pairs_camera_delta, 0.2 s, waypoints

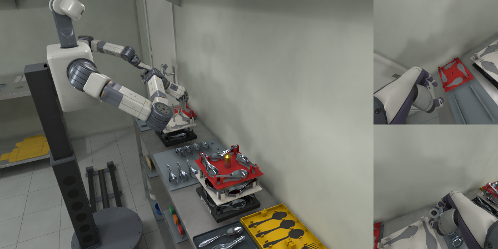R -23 -139 1514, 23 54 81, 93 13 -35, 12, tips 15 30 124, 16 68 125, 6 45 62, -10 43 56, -22 42 51. L -253 -285 1783, 5 89 46, -90 24 -36, 19, tips 15 -23 124, 15 -71 125, 6 -44 74, -10 -40 66, -22 -39 59. Base. Camera 847, -5 -89 -46

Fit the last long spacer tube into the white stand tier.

R: position x=-60 y=-51 z=+46 rotation rx=-0.7 ry=-9.4 rz=-5.1 grip=-12 thumb thumb_x=+1 thumb_y=+7 thumb_z=-1 index index_x=+1 index_y=-7 index_z=-1 middle middle_x=+0 middle_y=+0 middle_z=+0 ring ring_x=+0 ring_y=+0 ring_z=+0 little little_x=+1 little_y=+0 little_z=+0 | L: position x=+0 y=+0 z=-1 grip=+1 thumb thumb_x=+0 thumb_y=+0 thumb_z=+0 index index_x=+0 index_y=+0 index_z=+0 middle middle_x=+0 middle_y=+1 middle_z=+0 ring ring_x=+0 ring_y=+0 ring_z=+0 little little_x=+0 little_y=+0 little_z=-1 | base forward=+0 left=+0 turn_left=+0.0
